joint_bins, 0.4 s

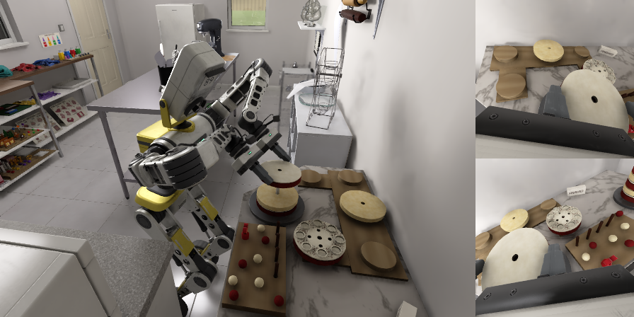R joints 120 25 -97 132 64 -99 -69, 419 -75 169, 81 -12 -57, -14 -99 1, 0. L joints 141 31 -120 134 -117 65 105, 440 78 168, 81 -10 -58, -12 -99 0, 0. Torso joints 310. Base. Camera 602 -732 676, -35 77 -53, 91 41 0

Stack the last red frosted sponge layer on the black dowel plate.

107 120 103 137 95 128 152 1 100 117 111 137 81 137 163 3 127 128 128 128
